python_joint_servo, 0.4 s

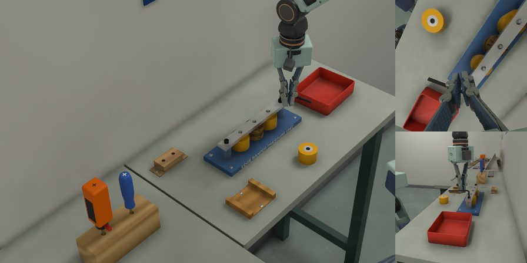R joints -27 27 -3 107 2 46 44, 461 192 107, 1 0 -100, 37 93 1, 4. Torso joints 384. Base. Camera -704 1002 1199, 69 -32 -65, -45 -89 -4
arm.servo_j([-0.464, 0.473, -0.056, 1.865, 0.034, 0.795, 0.775])
arm.gripper.move(0.004)
torso.move(0.384)
base.move(0.000, 0.000, 0.000)

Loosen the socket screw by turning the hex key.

arm.servo_j([-0.363, 0.574, -0.065, 1.688, 0.048, 0.878, 0.663])
arm.gripper.move(0.007)
